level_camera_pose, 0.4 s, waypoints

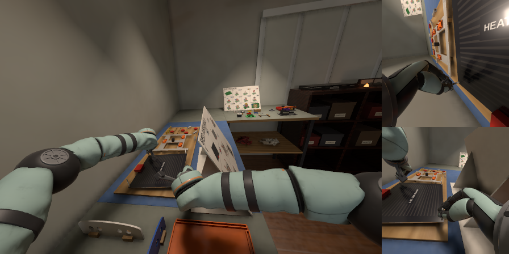R -77 352 378, -53 75 39, 47 -12 87, 0, tips 13 35 104, 19 43 105, 3 44 105. L -264 353 605, -63 72 28, -41 0 -91, 0, tips 13 -34 105, 17 -44 105, 3 -42 104. Base. Head 15 2. Camera 413, -3 36 93, 100 8 0
R481588345447575539547488587000t500500500i500500500m500500500 L434588401437572528459500409000t500500500i500500500m500500500 B500500500 E500500

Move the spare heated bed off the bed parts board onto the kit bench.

R481583340447575539547488587000t500510497i498494497m500497498 L434584397436572528459500409000t501488495i500508497m500502499
